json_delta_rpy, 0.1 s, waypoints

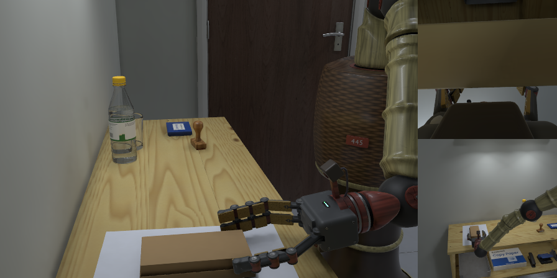R 830 10 34, 69 -70 -18, 71 70 -1, 102. Camera 1273 296 371, -76 -57 -31, -60 80 0

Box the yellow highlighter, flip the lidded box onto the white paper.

{"arm": {"position": {"x": -18.0, "y": 24.3, "z": 30.0}, "rotation": {"roll": -0.3, "pitch": 0.5, "yaw": 0.0}, "grip": 0.85}}
